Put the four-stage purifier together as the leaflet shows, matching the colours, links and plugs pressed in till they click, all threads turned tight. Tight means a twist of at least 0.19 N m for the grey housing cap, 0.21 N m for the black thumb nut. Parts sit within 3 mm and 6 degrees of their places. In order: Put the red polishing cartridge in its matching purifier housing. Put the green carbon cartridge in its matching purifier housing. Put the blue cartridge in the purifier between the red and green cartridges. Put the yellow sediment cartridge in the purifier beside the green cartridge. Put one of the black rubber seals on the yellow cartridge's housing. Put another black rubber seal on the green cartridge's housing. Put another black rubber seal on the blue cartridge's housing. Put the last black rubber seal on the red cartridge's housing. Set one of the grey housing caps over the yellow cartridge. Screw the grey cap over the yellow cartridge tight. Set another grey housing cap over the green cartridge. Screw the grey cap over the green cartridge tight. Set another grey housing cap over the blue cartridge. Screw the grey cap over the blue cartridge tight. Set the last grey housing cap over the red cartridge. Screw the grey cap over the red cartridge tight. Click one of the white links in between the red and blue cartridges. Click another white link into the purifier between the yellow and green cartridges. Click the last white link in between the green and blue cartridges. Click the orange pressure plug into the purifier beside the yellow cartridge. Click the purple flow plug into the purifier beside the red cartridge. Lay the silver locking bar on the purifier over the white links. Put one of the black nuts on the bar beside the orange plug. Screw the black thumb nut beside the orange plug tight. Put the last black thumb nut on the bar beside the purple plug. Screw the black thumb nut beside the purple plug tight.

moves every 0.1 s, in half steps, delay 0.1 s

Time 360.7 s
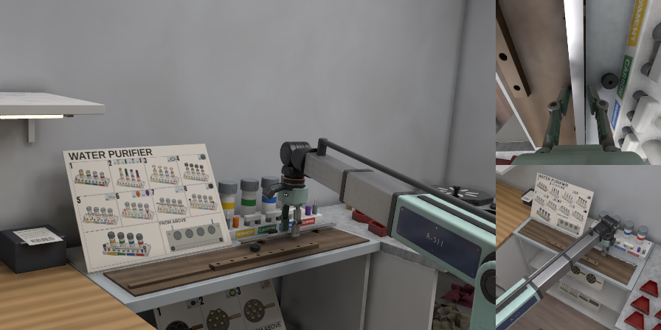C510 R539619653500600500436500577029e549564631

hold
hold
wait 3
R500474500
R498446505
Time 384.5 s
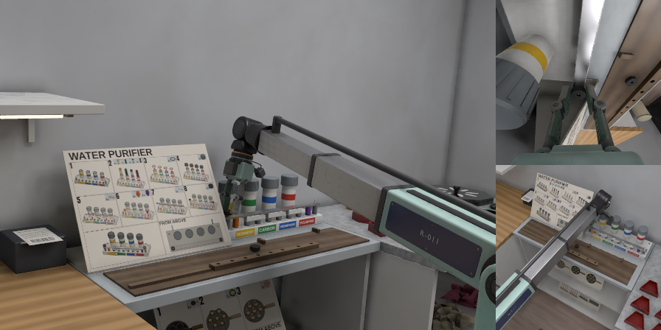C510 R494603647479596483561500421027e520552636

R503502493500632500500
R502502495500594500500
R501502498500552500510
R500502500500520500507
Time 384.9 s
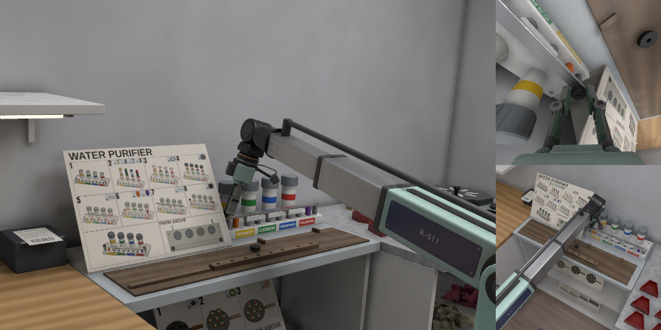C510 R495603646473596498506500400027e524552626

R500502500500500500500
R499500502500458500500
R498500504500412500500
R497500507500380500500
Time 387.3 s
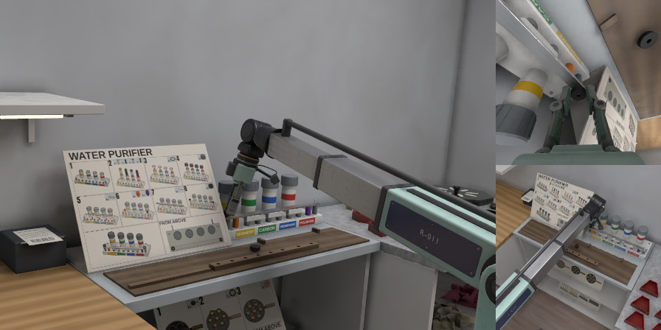C510 R495603646473596498506500400027e524552626

R499500502500500500500
R501502503500458500500
R500500504500412500500
R497500507500380500500
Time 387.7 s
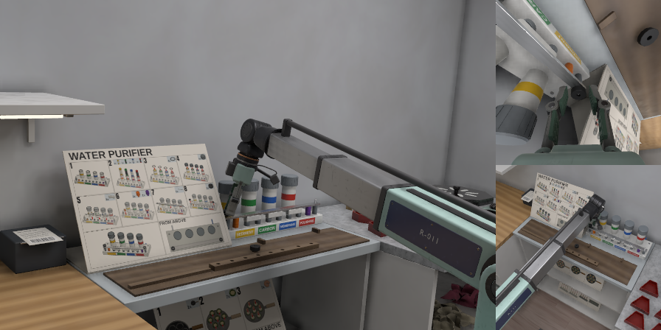C510 R495603646474596494523500403034e523552629

R495500507500366500500
R495500507500364500500
R493500506498362499500
R494500504498362499500
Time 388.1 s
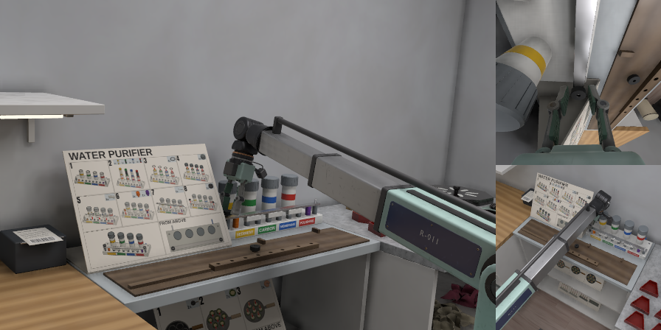C510 R494603647486596477584500446034e516552639

R492500503498370499500
R495500502497406501500
hold
R500500500500480500500
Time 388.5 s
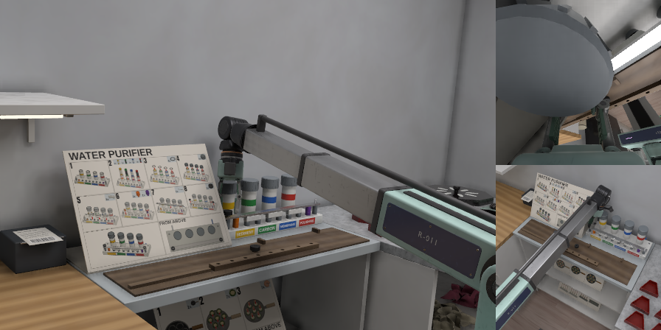C510 R493603648501596472600500502034e506552643

hold
hold
hold
R498498499500500500466
R498498499500506500500
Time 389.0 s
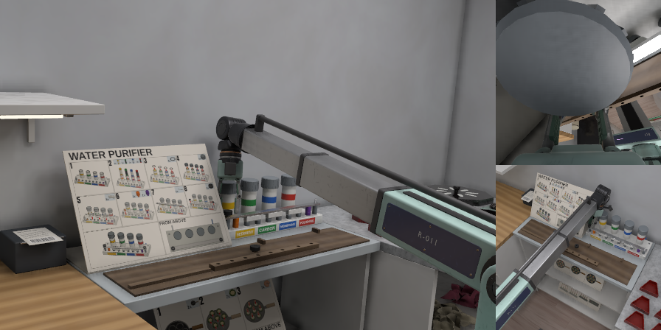C510 R493603648502596473600500505034e506552643

R503500499500542500500
R505500498500586500500
R508500497500618500500
R508500497500632500500
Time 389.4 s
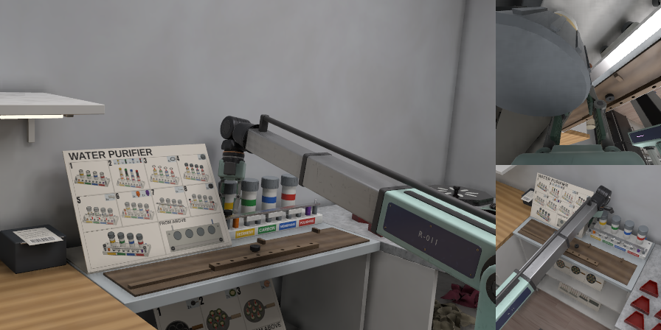C510 R493603647492596474595499468027e512552642

R507500494500636500500
R505500493500638500500
R503500493502638501500
R503500493502632501500
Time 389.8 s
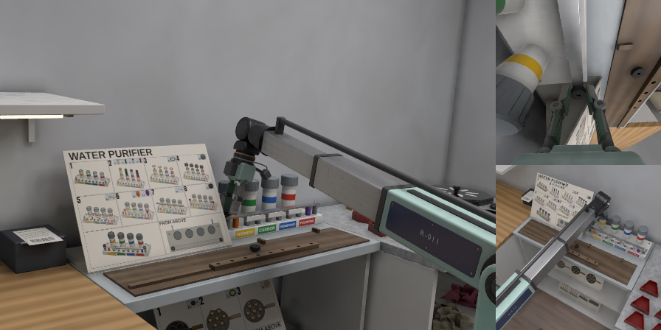C510 R494603647476596488544500410027e521552633

R501500494502594501500
R502500496499552502510
R501500498500520500506
R500500500500500500500
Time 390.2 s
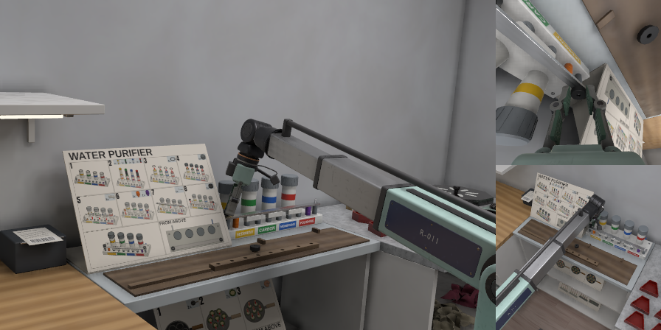C510 R495603646473596499504500400032e524552626

R498500504500458500500
R499502506500412500500
R499502508500380500500
R495500507500366500500
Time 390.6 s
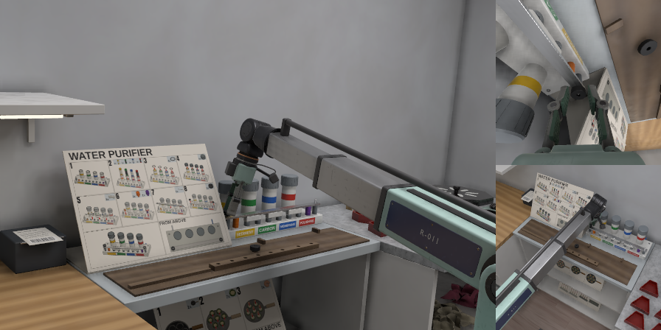C510 R495603647475596489540500409033e522552632

R493500506498364499500
R493500506498362499500
R492500503498362499500
R493500501499370502500
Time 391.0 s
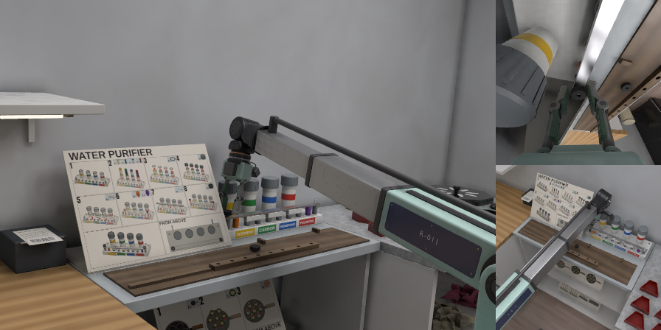C510 R493603647491596475593500464033e512552641

R495498502499406502500
R497498501500448500467
hold
R501500498500500500500
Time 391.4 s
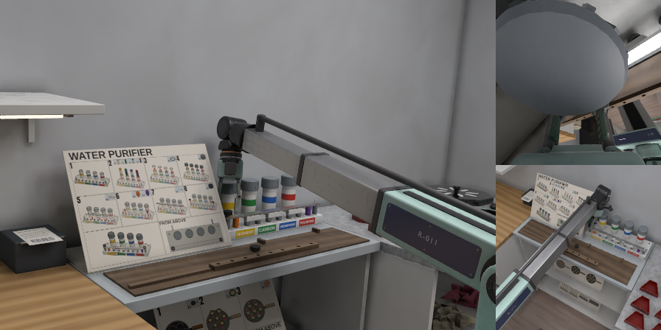C510 R493603648501596473600500504028e506552643

R503500499500542500500
R505500498500586500500
R508500497500618500500
R508500497500632500500
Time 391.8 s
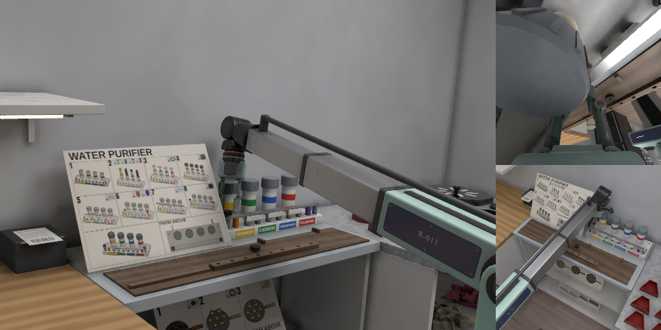C510 R493603648491596474595500468027e512552642

R507500494500636500500
R505500493500638500500
R503500493500638500500
R501500492500632500500
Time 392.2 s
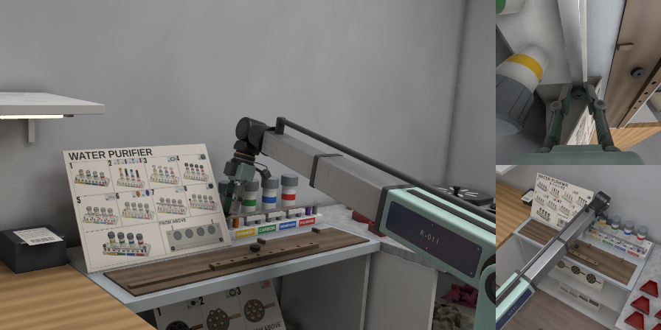C510 R494603647476596488544500410027e521552633

R501500494500596500500
R500500496500554500510
R501500498499520502507
R500500500500498500500
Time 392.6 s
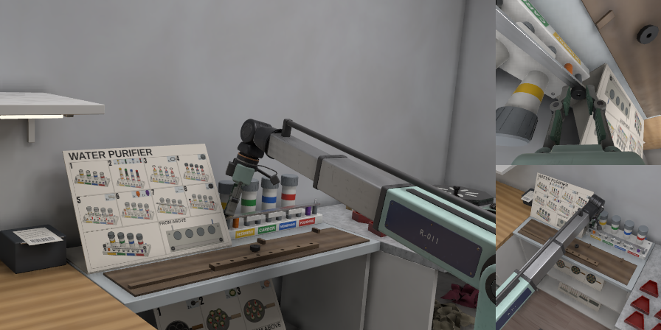C510 R495603646473596499504500400033e523552626

R500502504500456500500
R499502506500412500500
R497502507500380500500
R495500507500368500500
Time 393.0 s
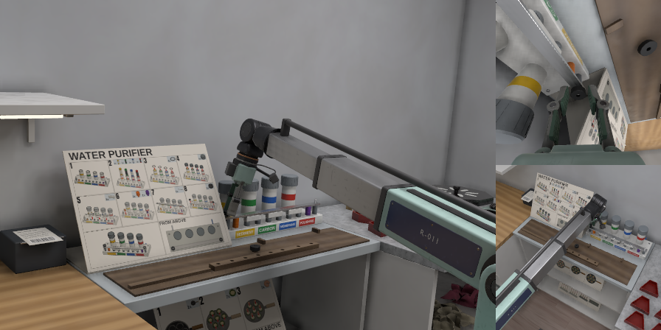C510 R495603646475596489540500409034e522552632

R493500506500364500500
R493500506498362499500
R494500504498362499500
R492498503498370499500
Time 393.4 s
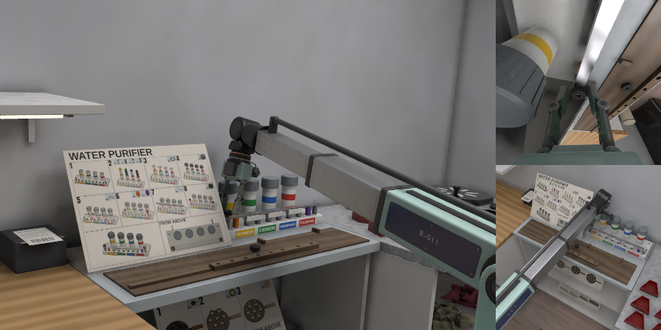C510 R493603647491596475593500464034e512552641

R495498502497406501500
hold
hold
hold
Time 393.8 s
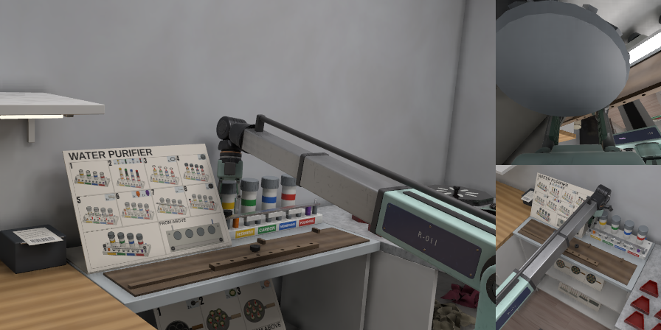C510 R493603648501596472600500504034e506552643

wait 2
R500500500502498501466
R500500500502504501500
R503500499502542501500
R505500498500586500500
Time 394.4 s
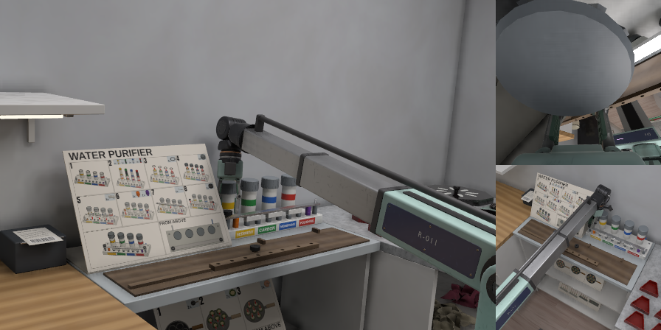C510 R493603648501596472600500503028e507552643

R508500497500618500500
R508500497500632500500
R507500494500636500500
R505500493500638500500
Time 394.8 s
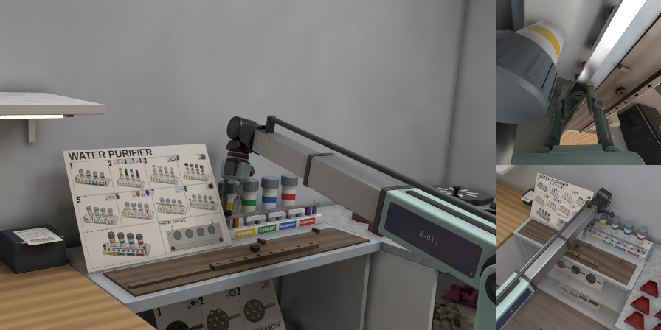C510 R494603647484596478582500442027e518552638

R503500493500638500500
R503500493500632500500
R501500494500594500500
R502500496500552500510
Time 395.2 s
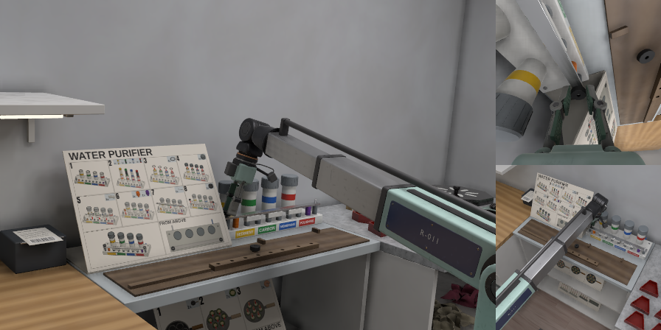C510 R495603646473596495518500402027e523552627

R501500498500520500506
R500500500500500500500
R499500502500458500500
R499502506500412500500
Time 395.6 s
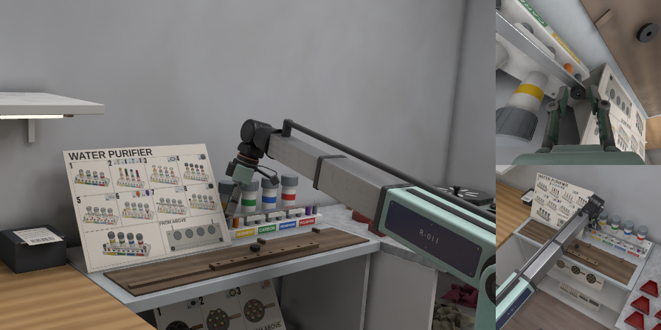C510 R495603646473596499505500400033e523552626

R499502508500380500500
R496500509497366501500
R493500506498364499500
R493500506498362499500
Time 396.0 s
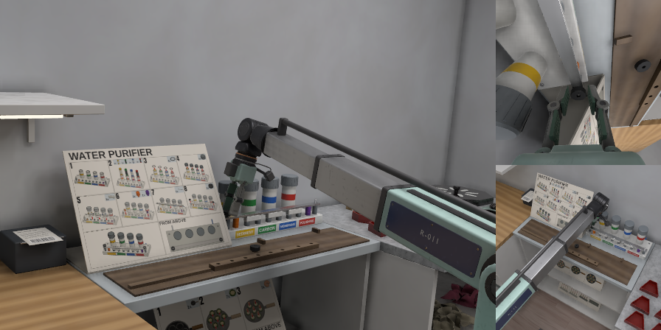C510 R494603647479596482565500424033e518552637

R492500503500362500500
R493498501499370502500
R495498502499406502500
R497500501498448499467
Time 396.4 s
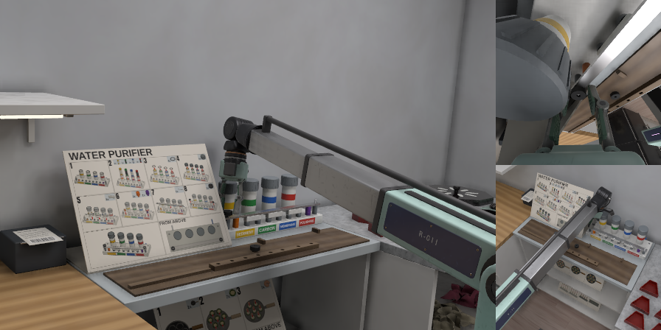C510 R493603648497596473600500490033e508552643

hold
R501500498500500500500
R503500499500542500500
R505500498500586500500
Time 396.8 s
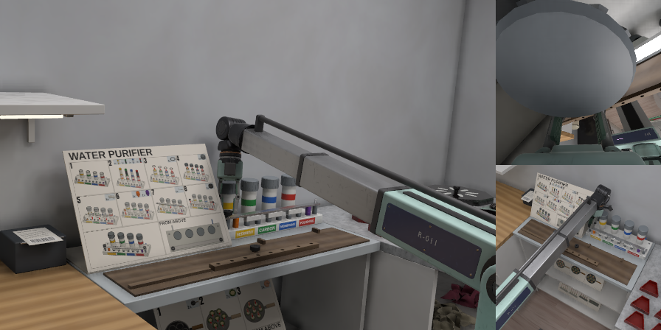C510 R493603648501596472600500503027e507552643

R508500497500618500500
R509500495500632500500
R507500494500638500500
R505500493500640500500
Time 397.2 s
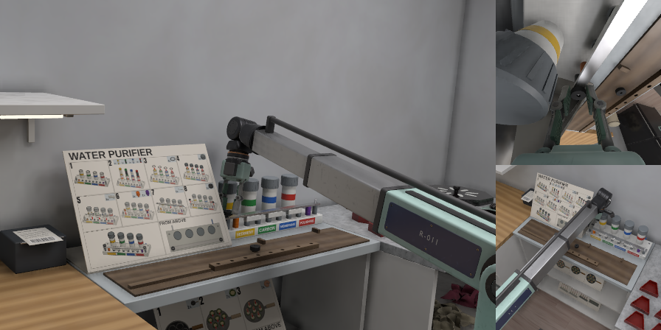C510 R494603647484596477582500443027e517552638

R504500491500640500500
R503500493500632500500
R501500494500594500500
R500500496500552500510
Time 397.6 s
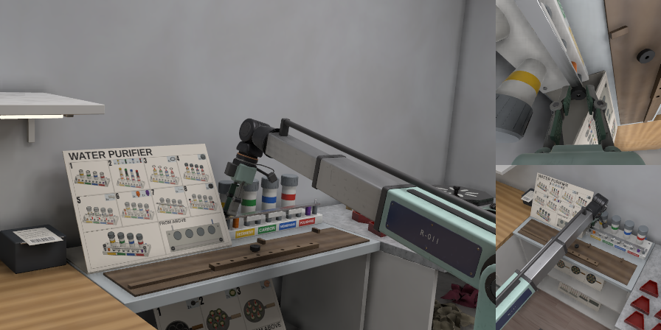C510 R495603646473596495518500402027e523552627

R501500498500520500506
R500500500500498500500
R499500502500458500500
R499500506500412500500
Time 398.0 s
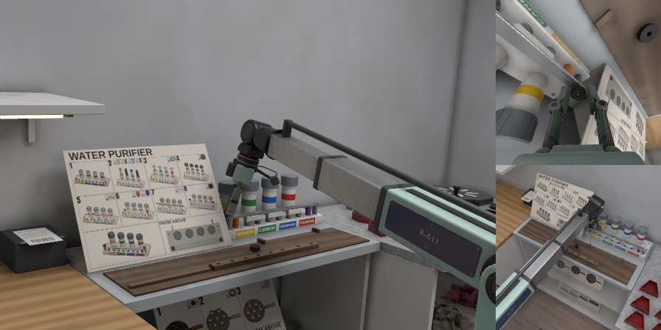C510 R495603646473596498506500400033e524552627

R497500507500380500500
R494500508500366500500
R493500506500364500500
R493500506498362499500
